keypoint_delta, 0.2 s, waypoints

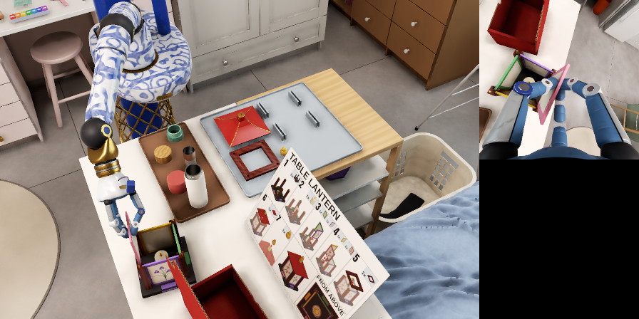R -315 970 618, 24 73 -64, -95 3 -32, 1, tips 0 -11 146, 5 5 145, -5 5 144. Base. Camera 1195, -3 75 66, 100 4 0

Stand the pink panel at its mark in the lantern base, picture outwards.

R501507497502503505493503502t500516491i484490488m515490488 B500500500
